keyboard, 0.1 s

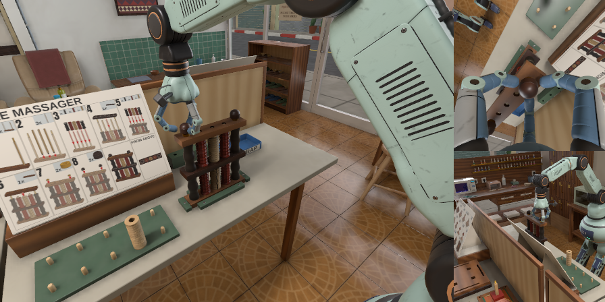R -119 278 560, 1 100 0, -69 0 73, 37, tips 0 -27 132, 23 13 132, -22 13 132. Base. Camera 1360, -1 53 85, 100 2 0

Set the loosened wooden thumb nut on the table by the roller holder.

> e12
